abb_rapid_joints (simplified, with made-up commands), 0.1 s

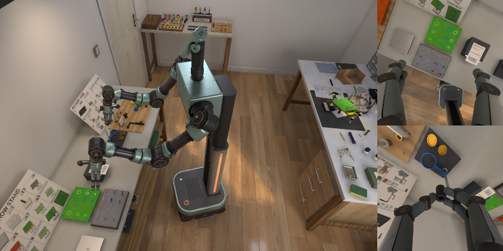R joints 31 5 86 13 -100 -107, 624 -240 223, 28 13 -95, -33 94 3, 11, tips 0 -15 145, 12 15 146, -12 12 146. L joints 44 0 84 0 -111 90, 655 238 324, 29 0 -96, 0 -100 0, 126, tips 0 75 145, 12 -74 147, -12 -74 147. Torso joints 891. Base. Camera 324 923 1384, -16 -64 -75, -97 24 0
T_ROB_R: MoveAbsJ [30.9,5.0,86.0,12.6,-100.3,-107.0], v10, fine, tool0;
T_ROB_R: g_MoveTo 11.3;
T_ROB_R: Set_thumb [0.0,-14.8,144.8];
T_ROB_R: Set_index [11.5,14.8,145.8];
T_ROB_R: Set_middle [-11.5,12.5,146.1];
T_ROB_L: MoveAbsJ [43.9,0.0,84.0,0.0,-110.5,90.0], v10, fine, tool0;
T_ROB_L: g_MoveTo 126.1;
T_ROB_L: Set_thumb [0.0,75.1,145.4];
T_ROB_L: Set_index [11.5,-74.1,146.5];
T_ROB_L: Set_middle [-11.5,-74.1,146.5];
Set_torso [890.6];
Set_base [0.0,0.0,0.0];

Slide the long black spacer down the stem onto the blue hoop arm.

T_ROB_R: MoveAbsJ [34.3,0.4,81.3,7.9,-98.8,-106.8], v300, fine, tool0;
T_ROB_R: g_MoveTo 0.0;
T_ROB_R: Set_thumb [0.0,-6.8,141.8];
T_ROB_R: Set_index [11.5,6.8,142.8];
T_ROB_R: Set_middle [-11.5,6.5,144.1];
T_ROB_L: MoveAbsJ [43.9,-0.1,84.1,-0.1,-110.6,90.1], v10, fine, tool0;
Set_base [0.1,0.1,0.0];
